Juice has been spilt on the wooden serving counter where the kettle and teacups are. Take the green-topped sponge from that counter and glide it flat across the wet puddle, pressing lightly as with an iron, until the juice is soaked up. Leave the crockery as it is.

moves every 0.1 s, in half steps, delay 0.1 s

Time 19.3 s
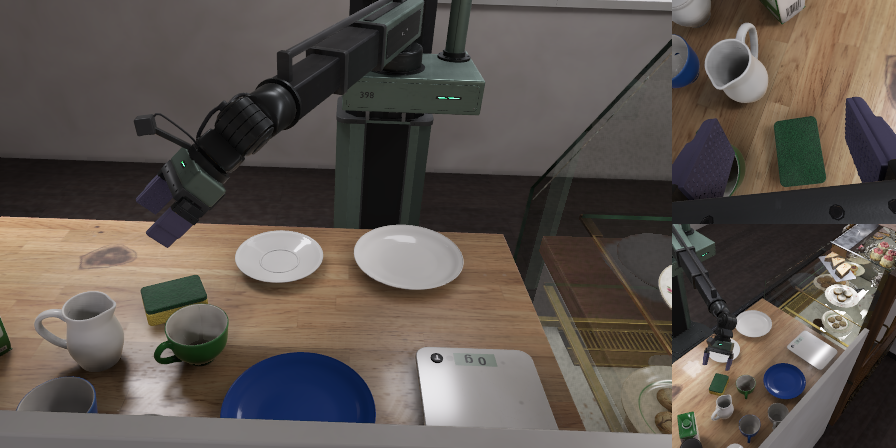C532 R432608415431565468458500591086e476576454

hold
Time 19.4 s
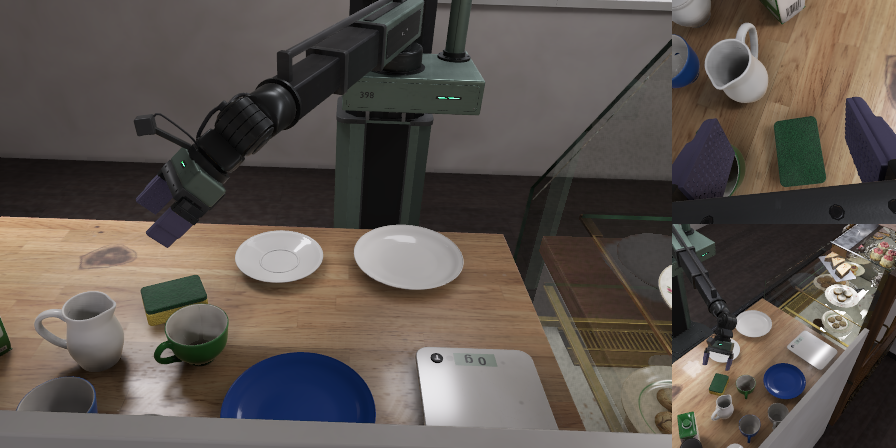C532 R432608415431565468458500591086e476576454

done
